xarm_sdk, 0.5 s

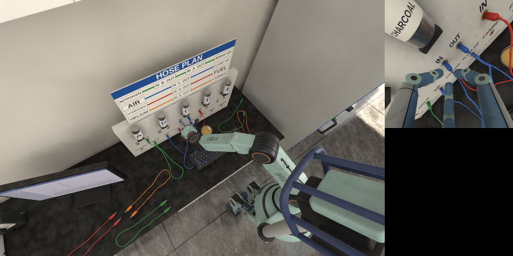R 647 264 197, 78 -11 -62, -62 -18 -76, 25, tips 0 -21 147, 17 10 146, -17 10 146. Base. Camera 164 519 1216, 39 -25 -89, -53 -85 1
arm.set_servo_cartesian([647.2, 263.9, 196.6, -129.0, -12.4, -88.4])
arm.set_gripper_position(148)
arm.move_thumb(0.0, -21.0, 146.9)
arm.move_index(17.1, 10.2, 146.4)
arm.move_middle(-17.5, 10.1, 146.3)
base.move(0.0, 0.0, 0.0)

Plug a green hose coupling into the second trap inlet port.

arm.set_servo_cartesian([636.4, 263.7, 213.2, -129.1, -12.4, -88.5])
arm.set_gripper_position(166)
arm.move_thumb(0.0, -21.5, 146.8)
arm.move_index(18.7, 10.9, 146.5)
arm.move_middle(-19.0, 10.7, 146.4)
base.move(-0.2, 0.0, 0.0)
